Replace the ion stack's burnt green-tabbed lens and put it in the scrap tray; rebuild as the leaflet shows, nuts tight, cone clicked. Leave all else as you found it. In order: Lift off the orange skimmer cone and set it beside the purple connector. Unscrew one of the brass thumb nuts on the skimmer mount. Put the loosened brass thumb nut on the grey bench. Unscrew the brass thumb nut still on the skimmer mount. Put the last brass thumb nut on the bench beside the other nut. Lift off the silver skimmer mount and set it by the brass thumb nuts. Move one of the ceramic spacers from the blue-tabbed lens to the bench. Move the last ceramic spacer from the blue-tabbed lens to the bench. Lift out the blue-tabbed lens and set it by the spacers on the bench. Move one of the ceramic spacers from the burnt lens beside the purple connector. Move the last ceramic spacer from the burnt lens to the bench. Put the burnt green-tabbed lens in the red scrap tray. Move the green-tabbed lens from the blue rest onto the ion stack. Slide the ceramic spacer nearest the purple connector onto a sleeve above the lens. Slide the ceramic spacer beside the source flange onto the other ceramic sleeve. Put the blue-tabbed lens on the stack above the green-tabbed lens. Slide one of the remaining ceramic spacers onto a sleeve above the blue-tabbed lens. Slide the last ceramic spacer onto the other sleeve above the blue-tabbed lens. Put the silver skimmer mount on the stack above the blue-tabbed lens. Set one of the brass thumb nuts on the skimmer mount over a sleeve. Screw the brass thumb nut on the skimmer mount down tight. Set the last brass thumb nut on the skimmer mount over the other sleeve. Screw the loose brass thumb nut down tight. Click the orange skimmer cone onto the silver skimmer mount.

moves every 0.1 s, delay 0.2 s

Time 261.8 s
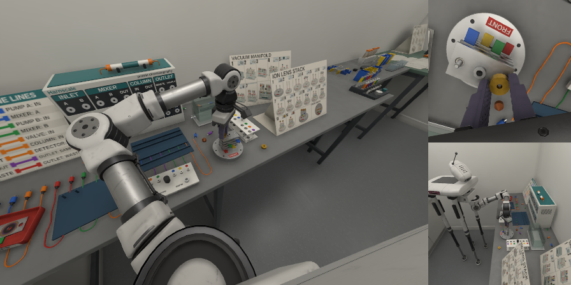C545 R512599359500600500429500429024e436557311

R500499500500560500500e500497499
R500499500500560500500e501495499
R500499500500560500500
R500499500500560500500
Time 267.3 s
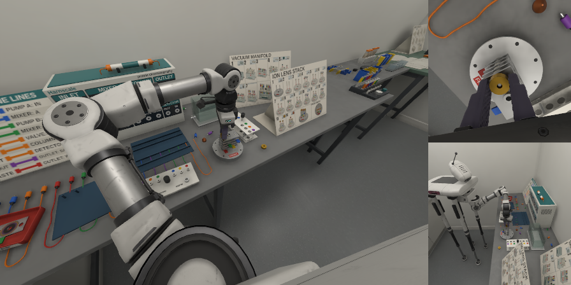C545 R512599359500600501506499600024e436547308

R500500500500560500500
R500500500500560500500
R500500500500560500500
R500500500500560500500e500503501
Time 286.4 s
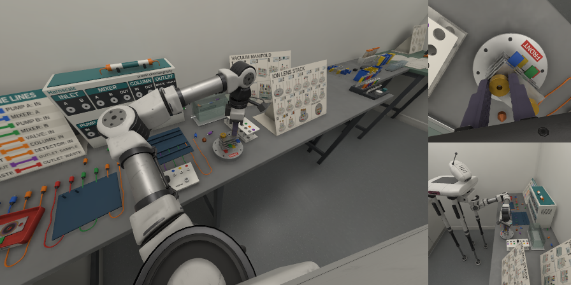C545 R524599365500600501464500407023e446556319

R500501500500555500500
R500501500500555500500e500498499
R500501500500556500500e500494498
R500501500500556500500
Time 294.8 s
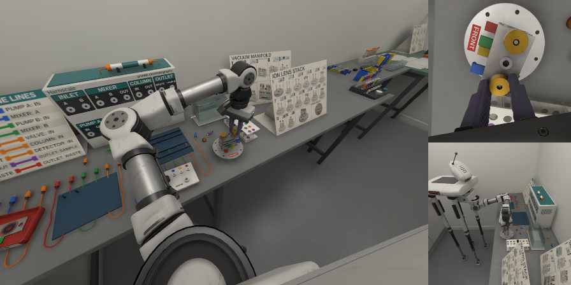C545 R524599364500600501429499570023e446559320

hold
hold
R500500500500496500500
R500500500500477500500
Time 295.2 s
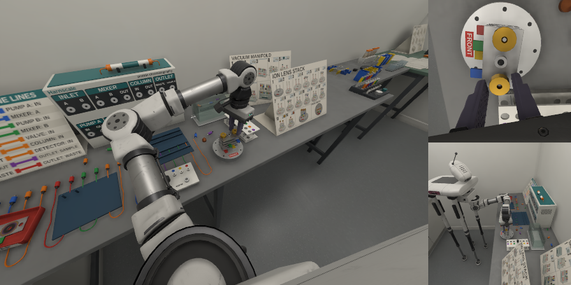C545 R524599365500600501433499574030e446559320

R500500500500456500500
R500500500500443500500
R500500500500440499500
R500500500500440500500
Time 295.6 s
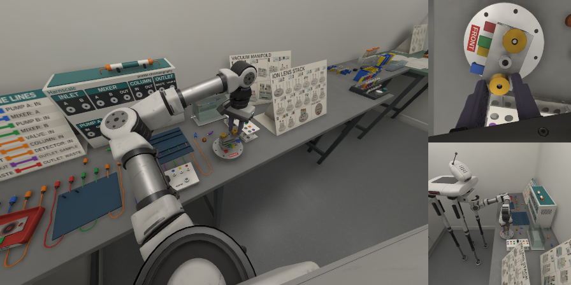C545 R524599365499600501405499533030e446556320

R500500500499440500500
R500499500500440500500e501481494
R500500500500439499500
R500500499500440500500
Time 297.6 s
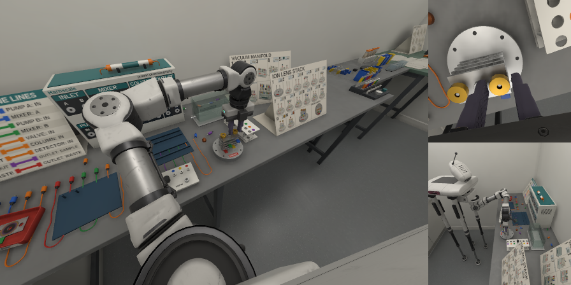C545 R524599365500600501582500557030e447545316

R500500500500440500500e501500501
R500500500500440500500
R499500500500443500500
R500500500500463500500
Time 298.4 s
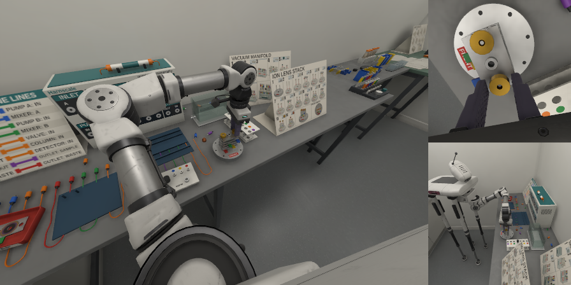C545 R524599365500600501469499595030e448541314

hold
hold
hold
hold
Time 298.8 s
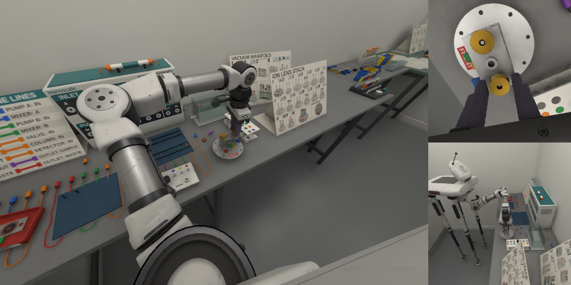C545 R524599365500600501470499595024e448541314

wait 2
R500500500500523500500e498511504
R500500500500547500500
R500500500500559500500
R500499500500560500500
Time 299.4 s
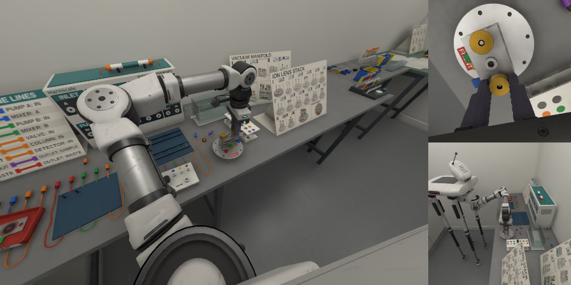C545 R524599365500600501500499600023e447545316

R500499500500560500500
R500499500500560500500
R500499500500560500500e500518506
R500499500500560500500
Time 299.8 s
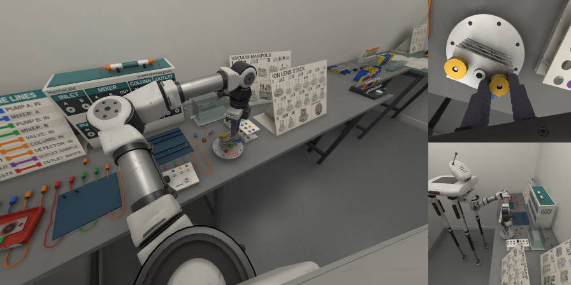C545 R524599364500600501574500568023e446551318

R500499500500560500500
R500499500500560500500e501503502
R500499500500561500500e501497500
R500499500500561500500
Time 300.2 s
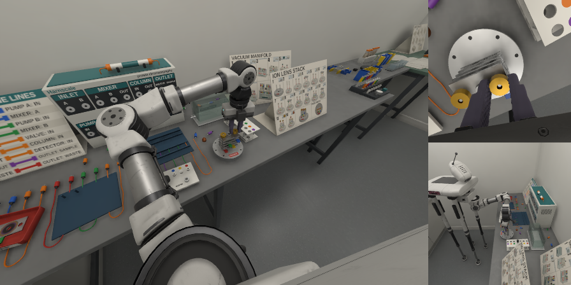C545 R524599364500600501600500491023e446556319

R500499500500560500500e500504501
R500499500500560500500e500496499
R500499500500560500500
R500499500500560500500
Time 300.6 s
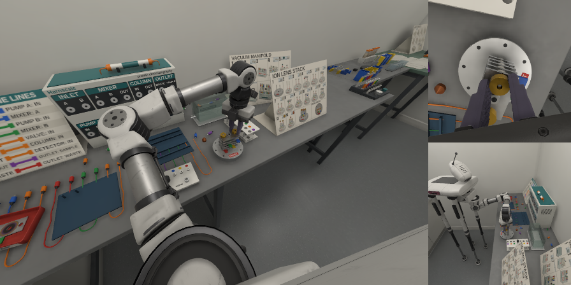C545 R524599364500600500568500427023e446556319

R500499500500560500500e501498500
R500499500500561500500
R500499500500561500500e500501500
R500499500500560500500e499496498
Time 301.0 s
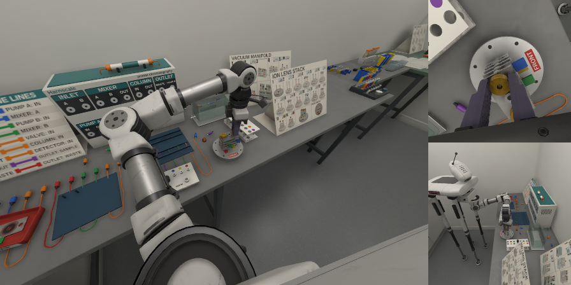C545 R524599364500600500491500400023e446556319

R500499500500560500500e499495498
R500499500500560500500
R500499500500560500500e499502500
R500499500500560500500e500496499
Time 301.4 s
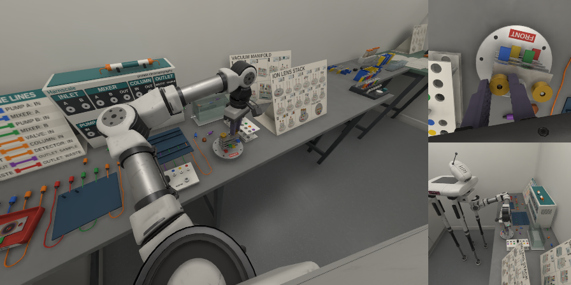C545 R524599365499600500420500440023e446556320

R500499500500560500500
R500499500500560500500
R500499500500561500500
R500499500500557500510
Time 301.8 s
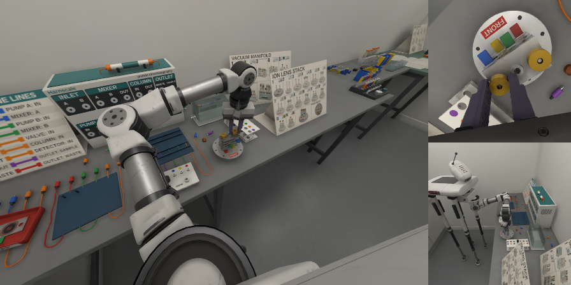C545 R524599365499600501404499529023e446557320

R500498500500537500507
R500498500500515500500
hold
hold
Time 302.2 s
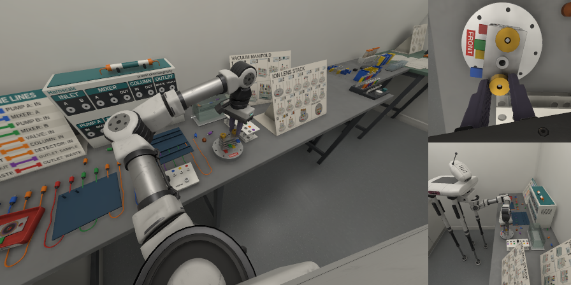C545 R524599364499600501432499574023e446561321

R500500500
R500501500500496500500
R500501500500477500500
R500500500500456500500
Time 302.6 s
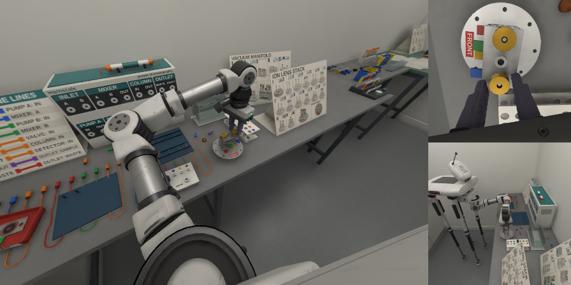C545 R524598365499600501432499574030e447560321

R500500500500443500500
R500500500500440500500
R500500500500440499500
R500500500500440499500
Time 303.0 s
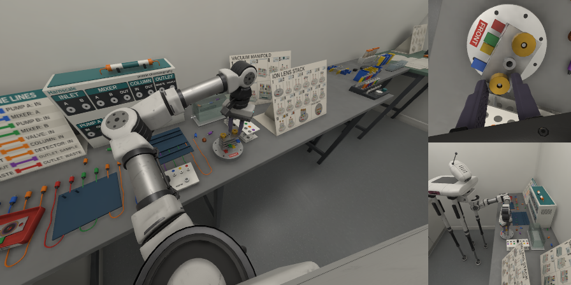C545 R524599365499600501401499512030e446556320

R500500499500440500500
R500500500500440500500
R500500500500440500500
R500500500500439500500
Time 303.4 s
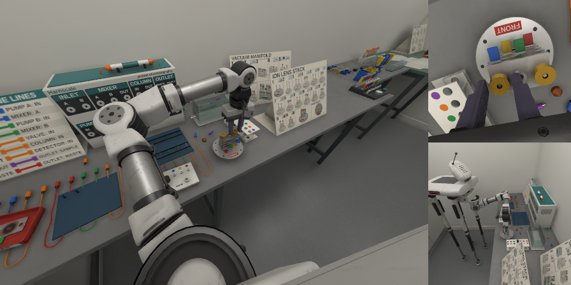C545 R524599365499600501424500435030e446551318

R500500500500439500500
R500500500500440499500e500495498
R500500500500440500500
R500500500500440500500e499505501
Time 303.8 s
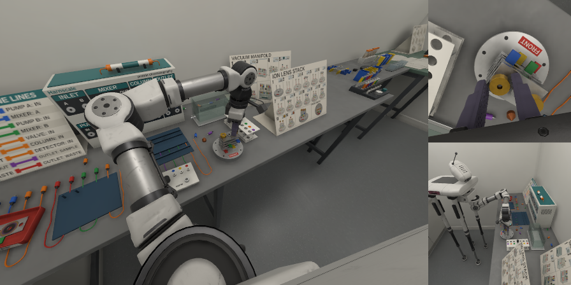C545 R524599365499600501498501400030e447545316

R500499500500440500500
R500500500500440499500e499500499
R499500500500440500500e499501500
R500500500500440500500
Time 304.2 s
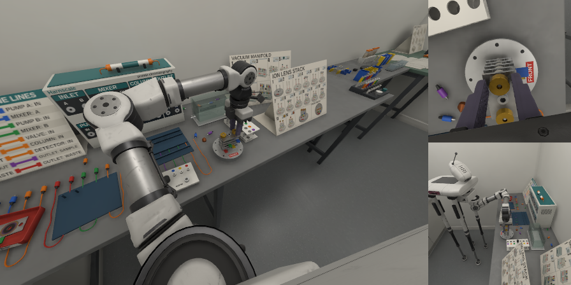C545 R524598365500600501565501424030e447544316

R500500500500440500500e500504502
R500500500500440500500e500501501
R501500500500440500500e500499500
R500500500500440500500e501499500
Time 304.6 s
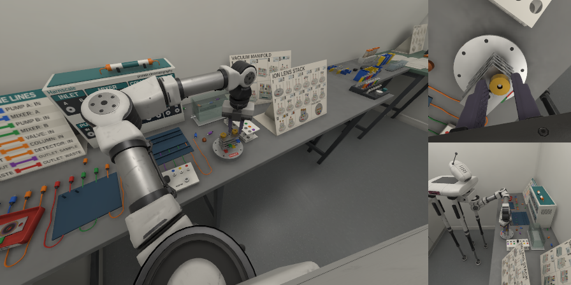C545 R524599365500600501600500508030e447546316

R500500500500439500500e500499499
R500500500500440500500e499504501
R500500500500440500500e500500500
R500500500500440500500
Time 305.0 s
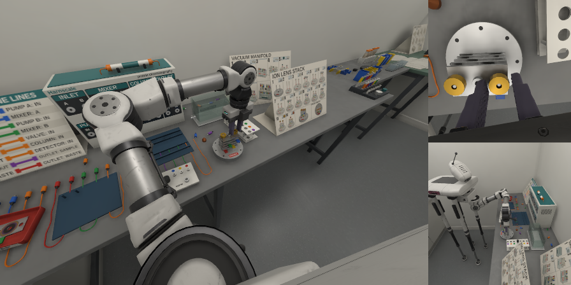C545 R524599365500600501569500573030e447545316

R499500500499439500500
R500499500500443500500
R500500500500463500500
R500500500500485500500
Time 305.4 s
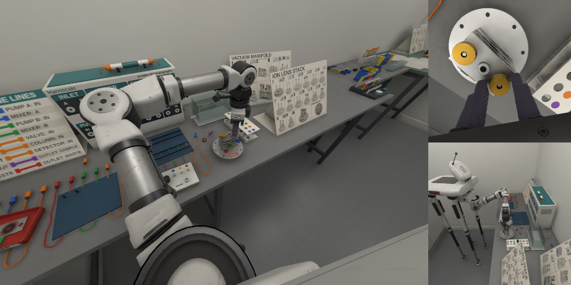C545 R524598365500600501483499599030e448540314

hold
R500500500500500500470
hold
hold
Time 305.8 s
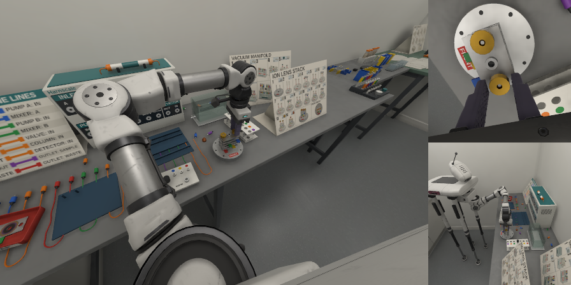C545 R524598365500600501470499595030e448539314

hold
hold
hold
R500500500500523500500e497511504
R500500500500547500500
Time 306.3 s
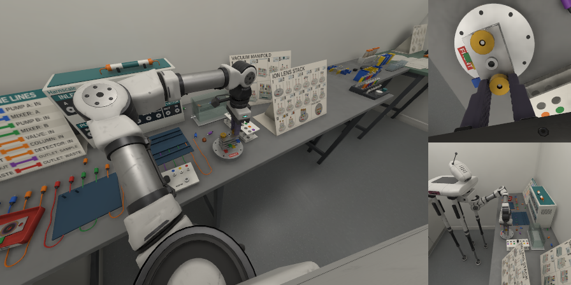C545 R524598365500600501470499595023e448539314

R500500500500560500500
R500500500500560500500
R500500500500560500500
R500500500500560500500
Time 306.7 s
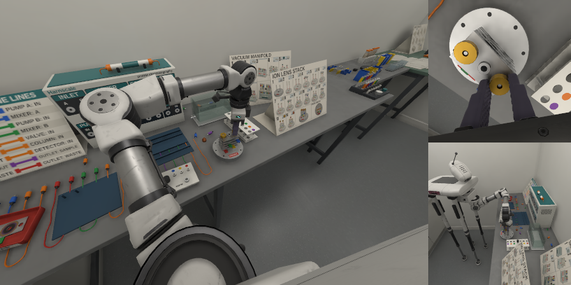C545 R524599365499600501540500592023e447546316

R500500500500560500500
R500500500500560500500e499518506
R500500500500560500500
R500500500500560500500
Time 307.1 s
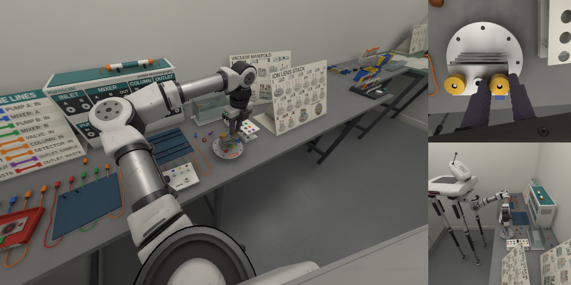C545 R524599365499600501595500532023e446552318

R500499500500560500500
R500499500500560500500e501499500
R500499500500560500500
R500499500500560500500e500500500
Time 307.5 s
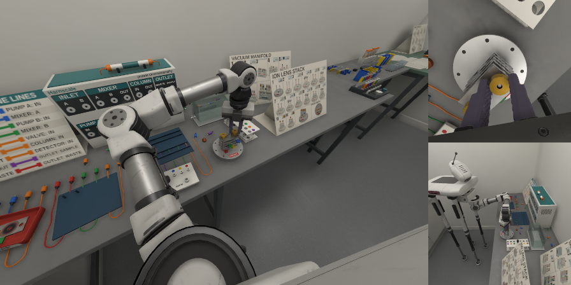C545 R524599364500600501587501451023e446556319

R500499500500561500500e500496499
R500499500500561500500
R500499500500560500500
R500499500500560500500e500497499
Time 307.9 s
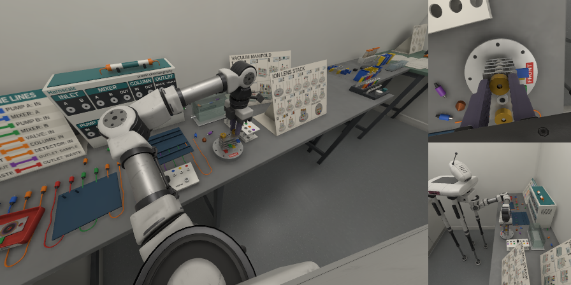C545 R524599365500600501522501402023e446556319

R500499500500560500500
R500499500500560500500
R500499500500560500500e500500500
R500499500500561500500e500493498
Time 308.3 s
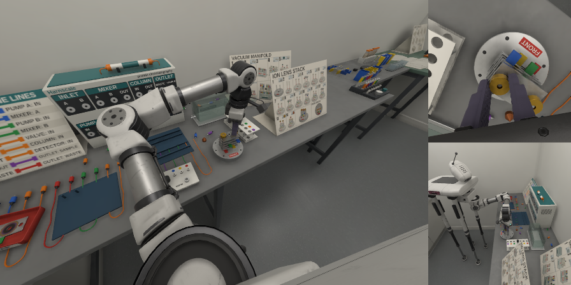C545 R524599365500600500443500418023e446557320

R500499500500561500500
R500499500500560500500e500504501
R500499500500560500500e500497499
R500499500500560500500
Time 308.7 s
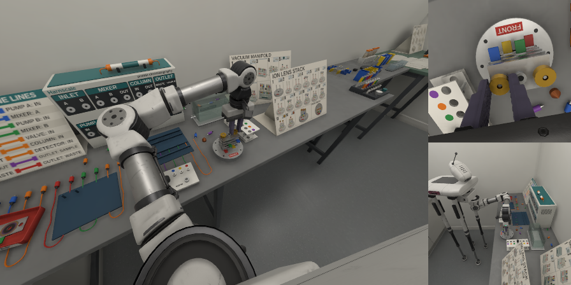C545 R524599364500600500401500488023e446557320

R500499500500560500500
R500499500500557500510
R500499500500537500507
R500499500500516500500
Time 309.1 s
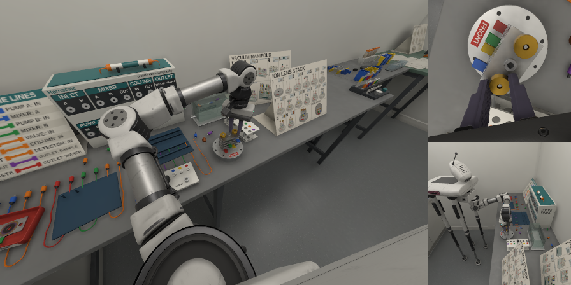C545 R524599364499600500423499564023e446558320

hold
hold
hold
R500500500500495500500
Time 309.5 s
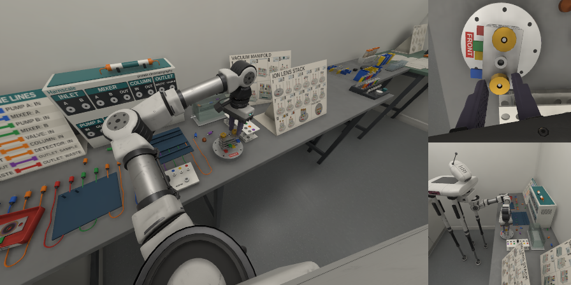C545 R524598365499600500433499575030e447559321

R500500500500476500500
R500500500500456500500
R500500500500444500500
R500500500500441500500
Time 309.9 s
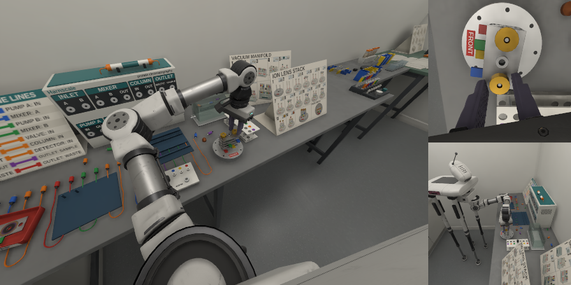C545 R524598365499600500414499551030e446557320

R500500500500440500500
R500500500500440500500e500482494
R500500500500440500500
R500500500500440500500
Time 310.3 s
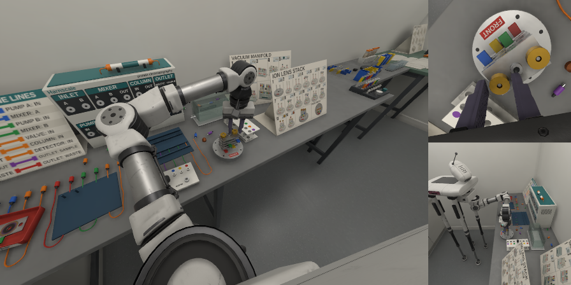C545 R524598365500600500402500482030e446551318

R500500500500440500500
R500500500500440500500
R500500500500441500500e500497499
R500500500500441500500
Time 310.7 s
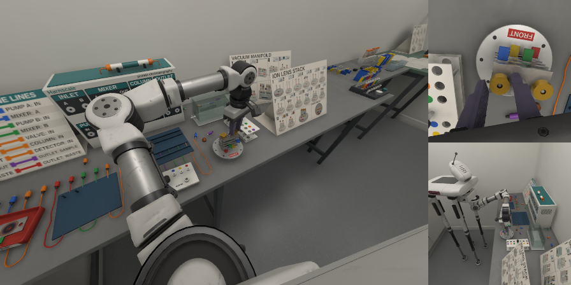C545 R524598365499600500448500415030e447544316

R500500500500440500500e498505501
R500500500500440500500e499502500
R500500500500440500500e500500500
R500500500500440500500e500500500
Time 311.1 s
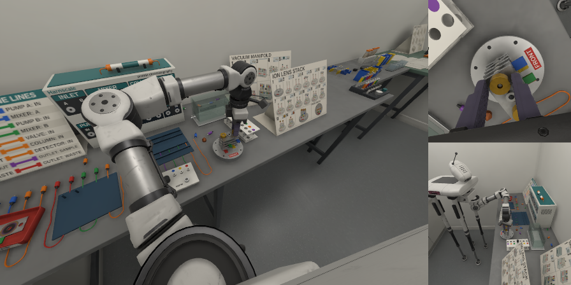C545 R524599365500600500527500404030e447546316

R500500500500440500500e500498499
R500500500500441500500e499504501
R500500500500441500500e500500500
R500500500500440500500e499504501
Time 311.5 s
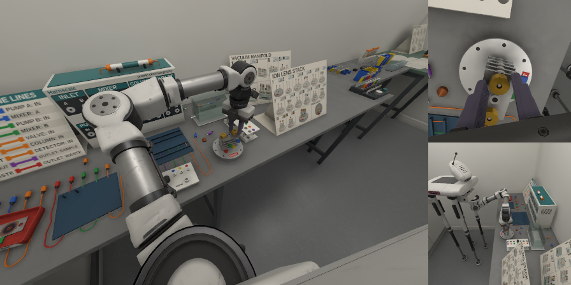C545 R524598365500600500594500465030e447545316

R500500500500440501500e500502501
R500500500500440500500
R500500500500440500500e500500500
R500500500500440500500e500500500
